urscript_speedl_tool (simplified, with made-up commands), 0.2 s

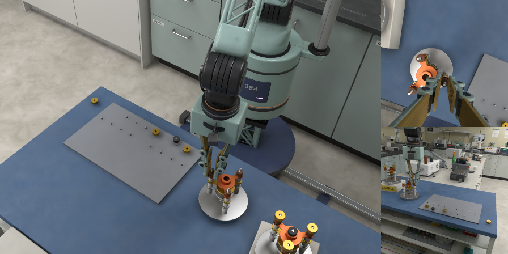R 97 945 738, 0 100 1, -93 0 36, 16. Base. Camera 1939, 3 73 69, 100 -4 0

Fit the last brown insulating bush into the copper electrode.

speedl(in_tool([0.000, 0.000, 0.000, 0.00, 0.00, 0.00]), a=5)
rq_move(217)
set_base([0.000, 0.000, 0.00])
